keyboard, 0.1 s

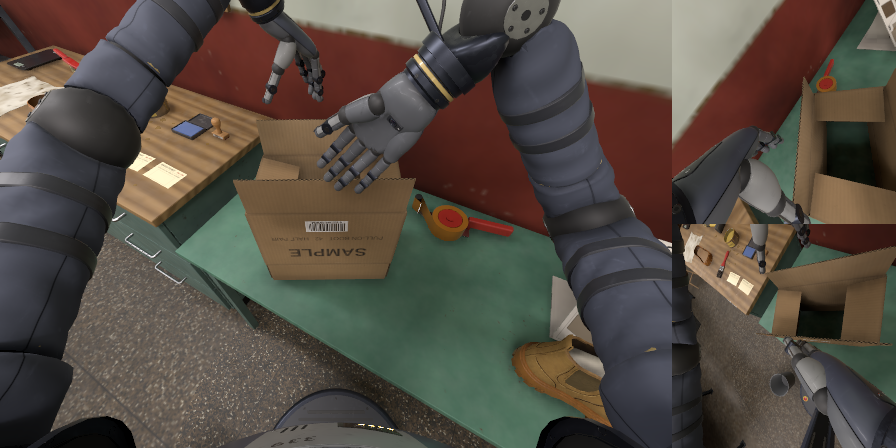R -19 211 247, -73 37 -58, -12 76 64, 30, tips 55 104 74, 26 144 97, 4 154 102, -17 142 101, -40 123 85. L -82 265 528, -19 97 -17, -76 -26 -59, 96, tips 15 12 123, 21 -106 124, 4 -107 125, -12 -107 121, -27 -103 103. Base. Head 0 52. Camera 1461, 0 79 62, 100 0 0

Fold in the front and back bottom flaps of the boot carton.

-
